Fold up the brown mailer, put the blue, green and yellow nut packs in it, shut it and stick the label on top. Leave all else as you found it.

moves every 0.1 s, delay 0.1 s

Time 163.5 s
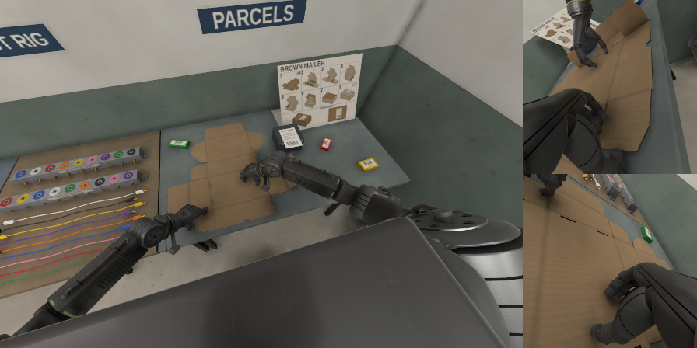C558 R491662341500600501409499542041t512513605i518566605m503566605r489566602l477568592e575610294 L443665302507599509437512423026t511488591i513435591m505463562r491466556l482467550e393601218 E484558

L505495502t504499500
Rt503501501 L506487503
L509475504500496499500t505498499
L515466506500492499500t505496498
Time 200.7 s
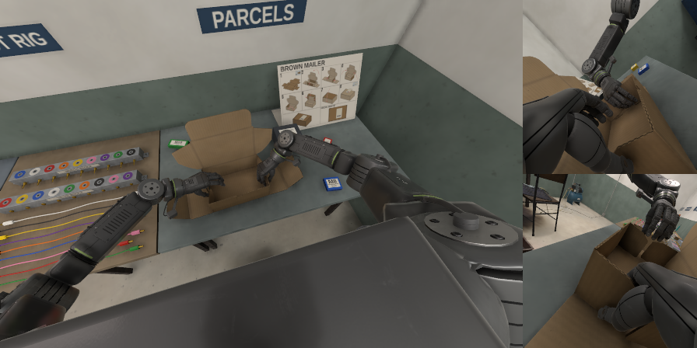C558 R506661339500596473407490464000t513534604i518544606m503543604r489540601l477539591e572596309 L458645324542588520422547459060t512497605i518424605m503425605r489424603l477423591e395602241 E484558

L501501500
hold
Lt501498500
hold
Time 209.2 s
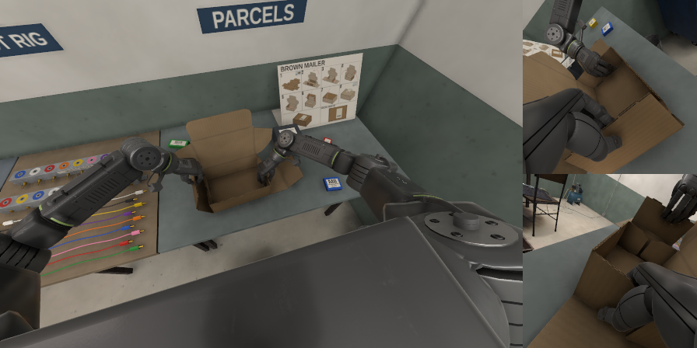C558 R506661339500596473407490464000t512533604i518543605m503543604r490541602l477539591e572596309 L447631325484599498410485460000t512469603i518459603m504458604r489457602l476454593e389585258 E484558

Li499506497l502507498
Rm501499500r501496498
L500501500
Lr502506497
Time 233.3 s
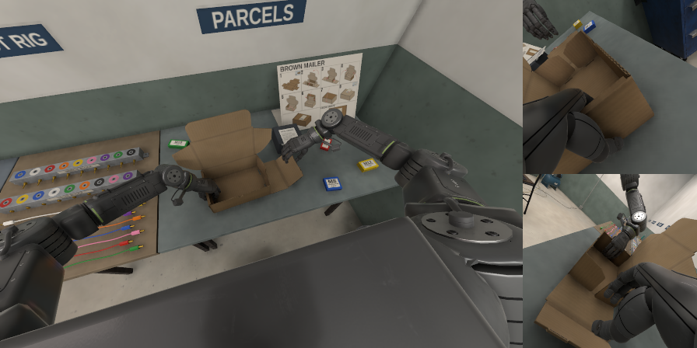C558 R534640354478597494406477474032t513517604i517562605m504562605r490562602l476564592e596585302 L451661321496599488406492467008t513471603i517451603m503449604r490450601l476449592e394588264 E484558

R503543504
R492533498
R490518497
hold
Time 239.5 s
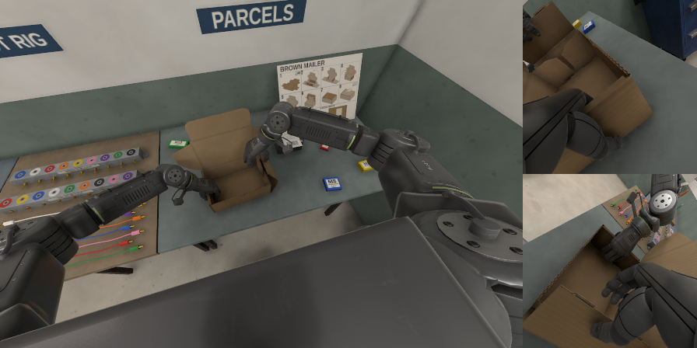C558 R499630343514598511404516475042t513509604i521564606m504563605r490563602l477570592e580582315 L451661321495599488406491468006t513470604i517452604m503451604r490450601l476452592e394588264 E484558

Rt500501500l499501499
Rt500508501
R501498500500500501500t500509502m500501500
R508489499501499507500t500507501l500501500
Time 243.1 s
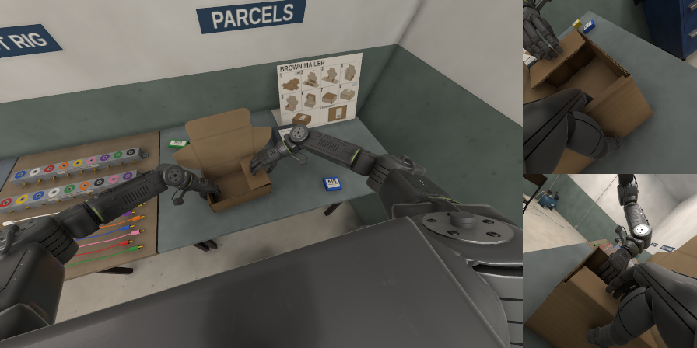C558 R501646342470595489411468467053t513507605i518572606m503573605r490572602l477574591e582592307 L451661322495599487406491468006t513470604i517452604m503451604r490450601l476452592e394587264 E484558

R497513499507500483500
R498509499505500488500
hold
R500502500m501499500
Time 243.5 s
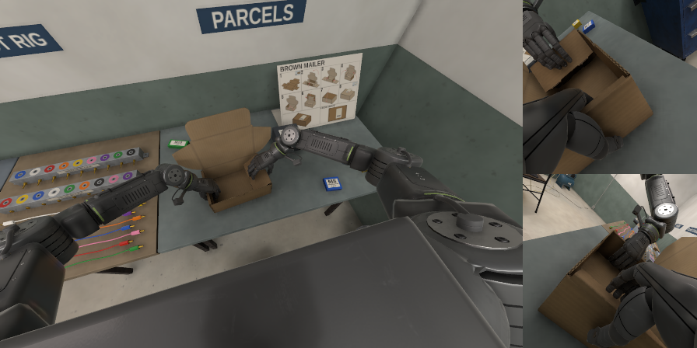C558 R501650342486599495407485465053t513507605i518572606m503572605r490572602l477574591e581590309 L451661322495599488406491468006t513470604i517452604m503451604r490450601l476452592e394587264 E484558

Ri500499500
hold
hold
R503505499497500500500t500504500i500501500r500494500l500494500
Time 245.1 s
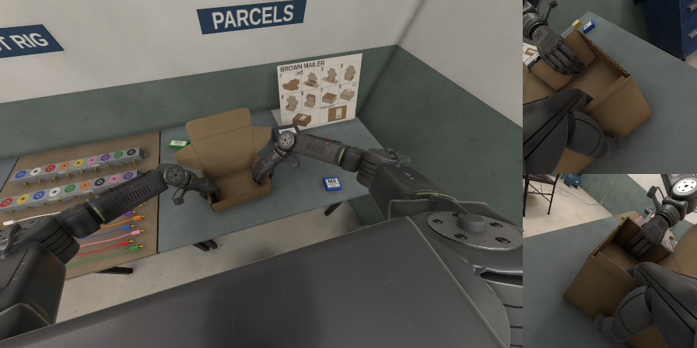C558 R504659342498599488407494465026t513525603i518563605m504564604r490566602l476562592e577592311 L452661322495599487406491468006t513469604i517451604m503451604r490450601l476452592e395588265 E484558

Rt500505499i499495500m500496500l501498500
Rr500498500l501498500
Rt500506499i500494499m500496500l500498500
Rl500498500
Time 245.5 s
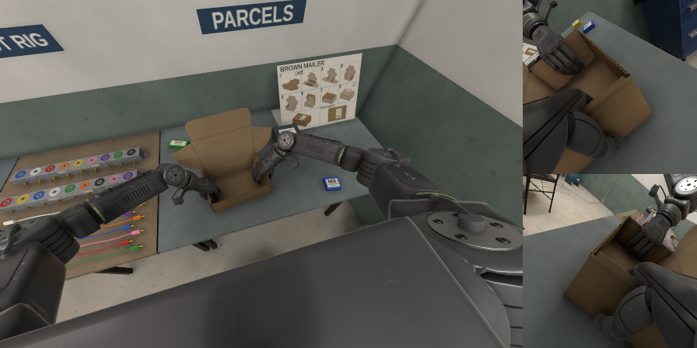C558 R504660342498599489407494465023t513526603i517561605m504561605r490564602l476560592e576592311 L451661322495599487406491468006t513469604i517451604m503451604r490450601l476452592e395588265 E484558

Rt500507499m500496500r500498500
Rl501498500
Rt500504499
Rt500501500i500498500l501499500
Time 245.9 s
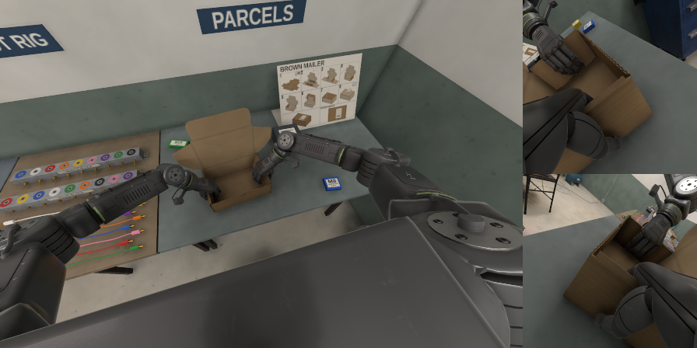C558 R504660342498599489407495465021t513526603i518560605m504560605r490562602l476558592e576592311 L451661322495599487406491468006t513469604i517451604m503451604r490450601l476452592e395588265 E484558

Rt500505499i500496500r500499500
Rt501516494i500490498m500494498r500497500l501499500
R502507500t502523490i499487496m500492497r500496499l501498500
R502507500498501498500t502524490i499487496r500496499
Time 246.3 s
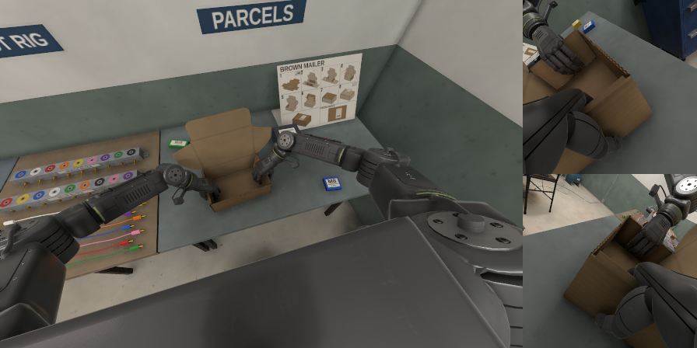C558 R504660342498599489407495465019t513527603i518557605m504558605r490560602l476557592e576592311 L451661322495599487406491468006t513469604i517451604m503451604r490450601l476452592e395588265 E484558

R501506500498501497500t503525490i499487496m500492498r500497499l501498500
R501506499498501497500t503526489i500487496r500498500
R500506499497500497500t503527488i500486496m500492498r500498500l501498500
R500506499497500497500t503528486i500486495m500492497r500498500
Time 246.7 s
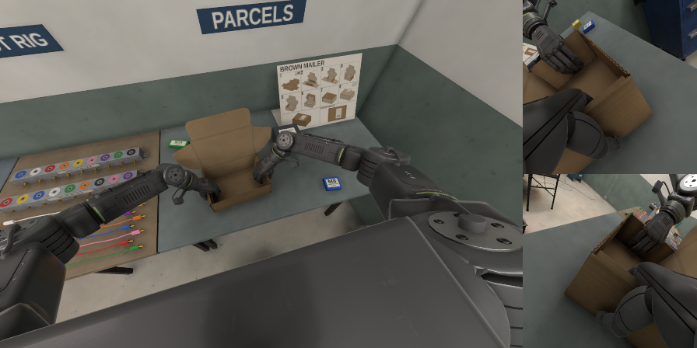C558 R505660342502600491407498464012t514529603i518553604m504554604r490556601l477554592e576592311 L451661322495599487406491468006t513469604i517451604m503451604r490450601l476452592e395588265 E484558

Rt503528485i499486495r500497500l501498500
R499505499497501498500t503529484
R499505498497501499500t503529484r500498500l500498499
Rm500495498r500498500
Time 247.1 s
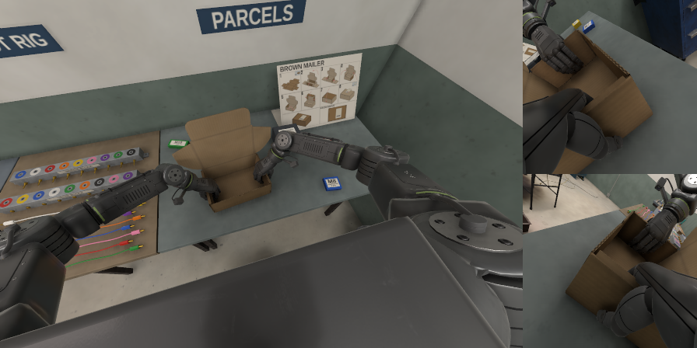C558 R505660342504600491407501464009t513531603i517551604m504552604r490554601l477552592e576591312 L451661322495599487406491468006t513470604i517451604m503451604r490450601l476452592e394588265 E484558

Rr500498500
Rr500497500l501500500
hold
R499507499t503524488i500491497m500497499
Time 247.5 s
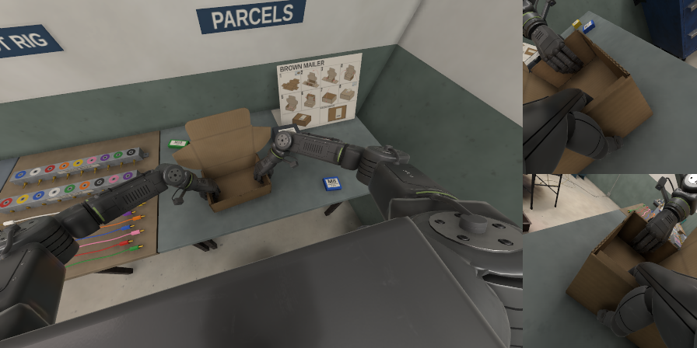C558 R505660342505600491407501464008t513531603i517551604m504552604r490552602l476551591e576591312 L451661322495599487406491468006t513470604i517451604m503451604r490450601l476452592e394588265 E484558

R499509499497501499500t502521490i500493497m500498499
R499512499t502519491
R499514499497501498500t502518493i500494498
Rt501516494i500496499m500499500
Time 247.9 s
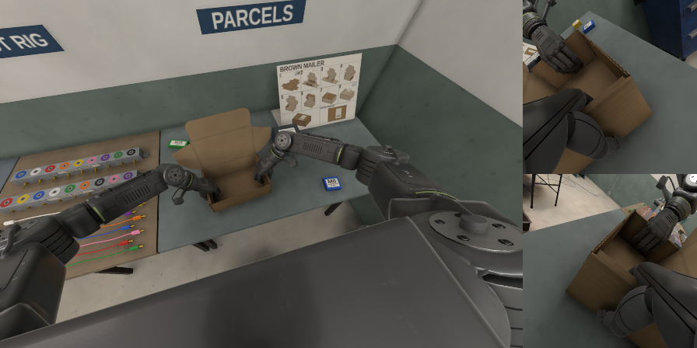C558 R505660342505600492407502464007t514531603i518550603m504551603r490551601l477551591e575591312 L451661322495599487406491468006t513470604i517451604m503451604r490450601l476452592e394588265 E484558

R500514498r500499500
R500514498496501499500t500515494 Lt502490497
Ri499499499
R500512498t500514494m500501500
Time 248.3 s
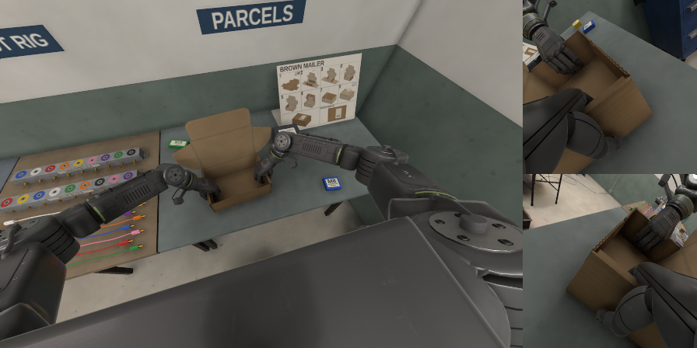C558 R505661343506600493407503464006t514530603i518548603m504550603r490550601l477551591e575591312 L451661322495599487406491468006t513470604i517451604m503451604r490450601l476452592e395588266 E484558

Rt500514495
Ri500499500l500501500
hold
Rt500513495
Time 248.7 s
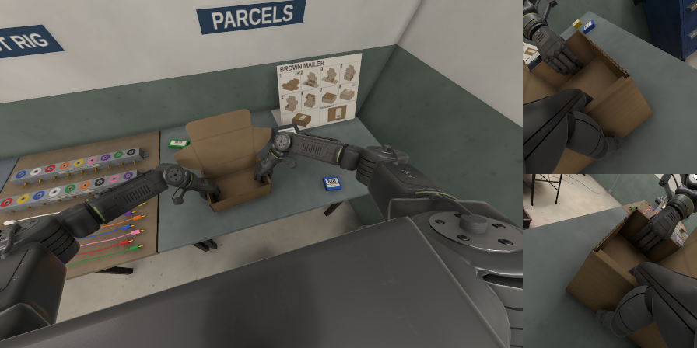C558 R505661343506600494407503464007t514530603i517548603m504551603r490549601l476552591e575591312 L451661322495599487406491468006t513469604i517451604m503451604r490450601l476452592e395588266 E484558

R500513498t500511496i500501500
R500514498t500510497m500501501
R500515498496501498500t500509497
R500516498t500509497e491503501
Rt500509497i500501501m500501500
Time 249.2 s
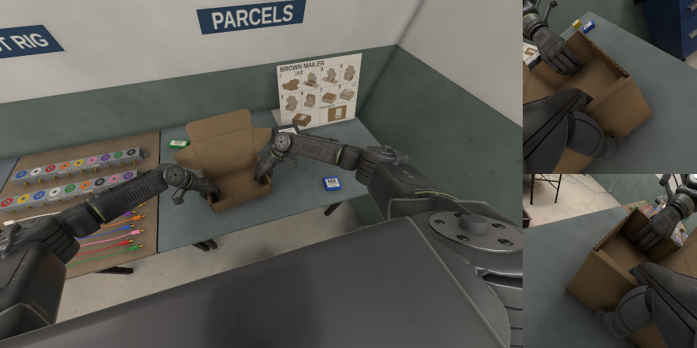C558 R505661343506600494407503464009t514529603i517549603m503552604r490549601l476552591e575592312 L451661322495599487406491468006t513469604i517451604m503451604r490450601l476452592e395588266 E484558

R501515498t500508498
Lt503490497
Ri500501500
hold
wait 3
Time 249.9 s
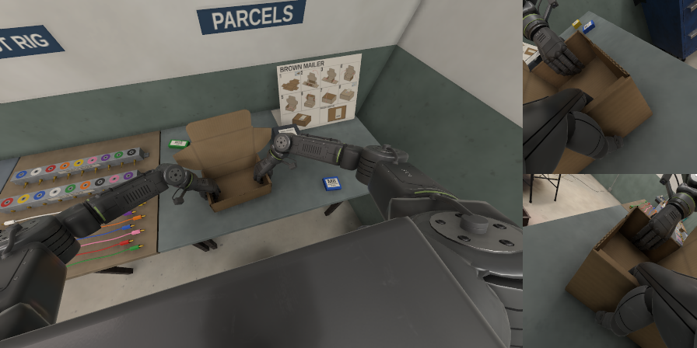C558 R504662343506600495407503464011t514529603i517551604m503553604r490549601l476552591e575591313 L451661322495599487406491468006t513469604i517451604m503451604r490450601l476452592e395588266 E484558

hold
hold
hold
Rt500508497
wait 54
R502511498495500498500t499506498i500501500m500501500r500502501l501502501 L500503498500499498500t502494498i500502500
R502507498496500498500t499493502i501512503m500512502r499513503l500512502 L500500498502498497500t500498500i500501500
R503503498497500499500t498473503i501528503m500527503r499527502l499525499 L500497498504498497500t500501500i500499500m500499500r500499500l500499500
R503500497t499464500i500531500m500532501r500532501l500529495 L501492498505497497500t500501500m500498500r500498500l500498500
R503497497498500500500t500469497i500525497l501519495 L501479498t500502500i500498500m500497500r500497500l500497500
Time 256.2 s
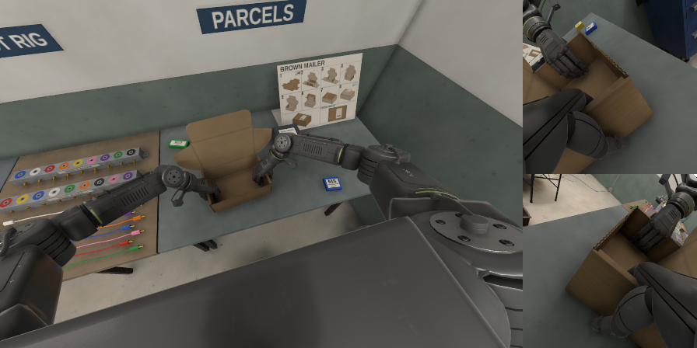C558 R505661342506600495407504464044t513513607i518571608m503567606r489569604l475571592e576591312 L452660321497599490406494467008t513471605i517450605m503450604r490450601l476452592e394588263 E484558

R503492497499500500500m500524497r500516498l502510496 L501465499t500503500i500497500m500497500r500497500l500497500
R502477498m500516497r500508498l501506497 L501454499t500508500i500492500m500493500r500493500l500492500
R501462499m500504499 L501451499t500513500i500487501m500488501r500489501l500487500
R500451499m500497501 L495452498500498499500t500515500i500485501m500486501r500488501l501485500
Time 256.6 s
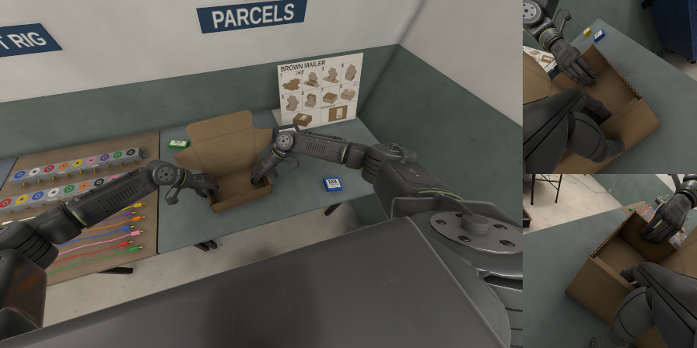C558 R506655341506600494407503464081t513490603i518590604m503595604r489590602l477587586e580588311 L452647320499600493407496465024t513479605i518442605m503442604r490442602l476443592e389582260 E484558

R501449499500501500500m500495501 L486456496500495499500i500491500r500490500l501488500
R506452498500505500500m500497501e519477503 L469469492500489500500i500496500l501493500
R513459498501510500500 L453483489500483501500i500499500l501496500
R521472497501516500500m500499500 L442493487501479501500e477481460
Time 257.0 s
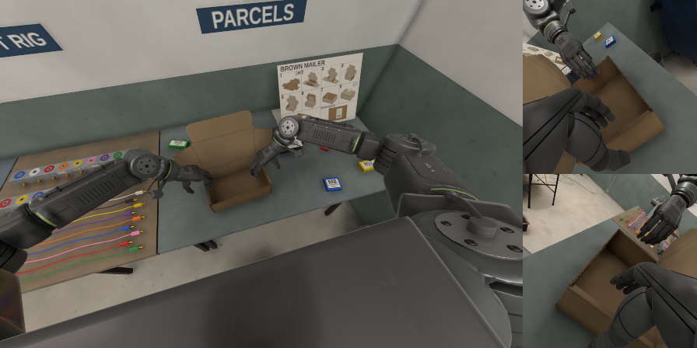C558 R507640341506600495406504467081t513489603i518590604m503590605r489590602l477587586e584583312 L446635319500600493410497458044t513489605i518433605m503432605r490432602l477431592e384577256 E484558

R527485497501521500500 L438497487501478501500
R531495497500523500500 L437499488501478501500
R533499498501524500500 L437500490501477501500
R533501498501524500500 L436500492501477501500
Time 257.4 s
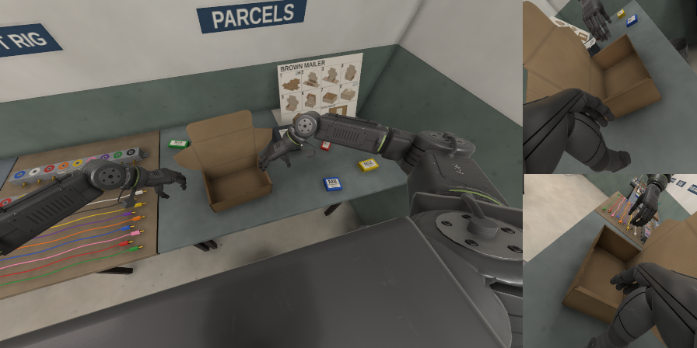C558 R516634340505600495401504490081t513489603i518590604m503590605r489590602l477587586e595577308 L425634316501600494423497436044t513489605i518432605m503432605r490432602l477429592e377570242 E484558

R533500498501524500500 L436499493501477501500
R532500497501524500500 L436499494501477501500
R532500497501524500500 L436499494501477501500
R532500497501524500500 L436499494501478501500
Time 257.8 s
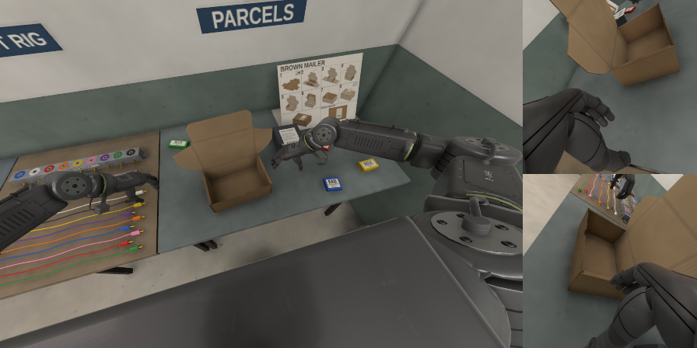C558 R527635340503600495402504518081t513489603i518590604m503590605r489590602l477587586e606572300 L403634314502600495444497418044t513489605i518432605m503432605r490432602l477429592e374566231 E484558

R532500498501524500500 L436499494502478501500
R532500498501524500500 L436499494501478502500
R532500498501524500500 L436499494501477502500
R532499497501524500500 L436499494501477502500
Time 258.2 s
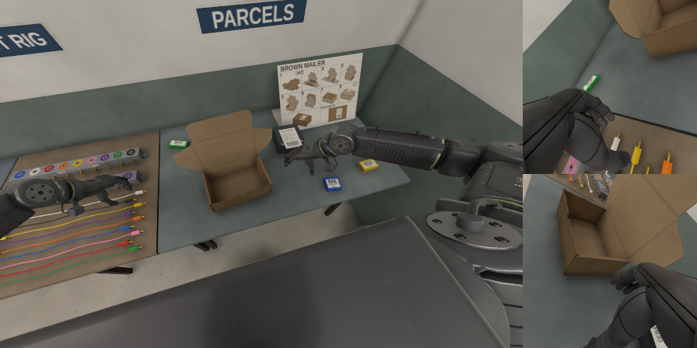C558 R537635339502600496411504545081t513489603i518590604m503590605r489590602l477587586e614567292 L381634313502600497467498406044t513489605i518432605m503432605r490432602l477429592e373562224 E484558

R532500497501524500500 L436499494502477501500
R532500497501524500500 L436499493502477501500
R532500498501524500500 L436499494501477502500e500497502
R532500498501524500500 L437499494501477502500
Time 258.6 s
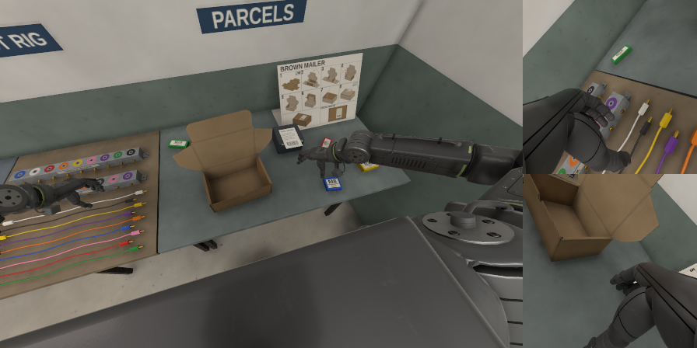C558 R549634339501600497430503571081t513489603i518590604m503590605r489590602l477587586e620559283 L357633311502600499497499400044t513489605i518432605m503432605r490432602l477429592e372561222 E484558

R533500498501524500500 L440499495501479502500
R533499497501524500500 L458499496501485501500
R532499497501525499500 L478499497
R532499497501525499500 L494500499500497501500
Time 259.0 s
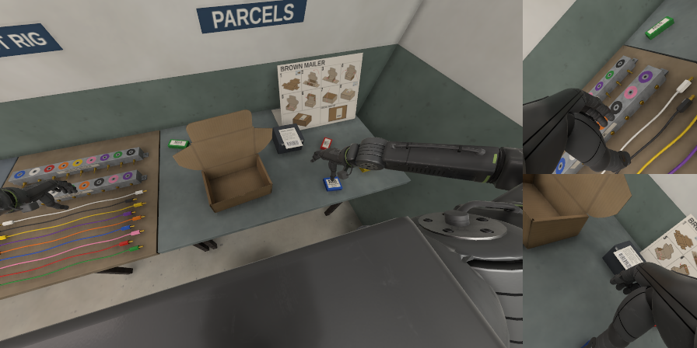C558 R559634338500600498449502586081t513489603i518590604m503590605r489590602l477587586e622554279 L341633310501600500515500401044t513489605i518432605m503432605r490432602l477429592e373561224 E484558

R532501497501525500500
R533504498502524500500
R531509498501523500500
R524524498501518500500
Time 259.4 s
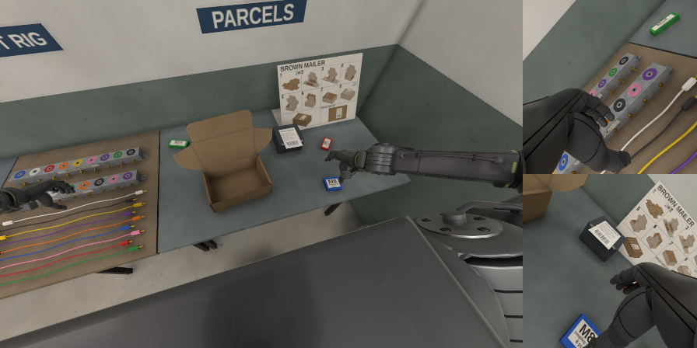C558 R570635338500600499476501597081t513489603i518590604m503590605r489590602l477587586e624549275 L340633310500600500517500401044t513489605i518432605m503432605r490432602l477429592e373562225 E484558

R517536498501513500500 L501499499
R509532498
R504519498
R501506499
